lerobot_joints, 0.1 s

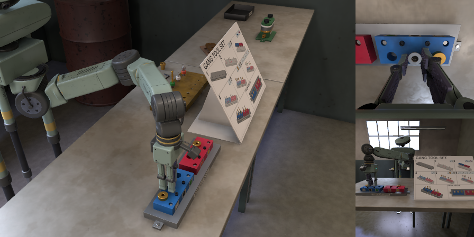R joints -28 109 87 76 73 97 -49, 800 -121 68, 0 0 -100, 0 -100 0, 26. Torso joints 570. Base. Camera 1118 -765 767, -34 75 -56, 91 41 -1
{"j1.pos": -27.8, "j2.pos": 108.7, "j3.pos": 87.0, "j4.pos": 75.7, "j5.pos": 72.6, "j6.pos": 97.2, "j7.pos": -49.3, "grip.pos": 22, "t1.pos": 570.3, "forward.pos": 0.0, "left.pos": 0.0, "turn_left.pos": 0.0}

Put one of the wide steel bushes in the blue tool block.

{"j1.pos": -28.0, "j2.pos": 108.7, "j3.pos": 86.9, "j4.pos": 75.9, "j5.pos": 72.6, "j6.pos": 97.1, "j7.pos": -48.9, "grip.pos": 30, "t1.pos": 569.9, "forward.pos": -0.1, "left.pos": 0.0, "turn_left.pos": 0.0}
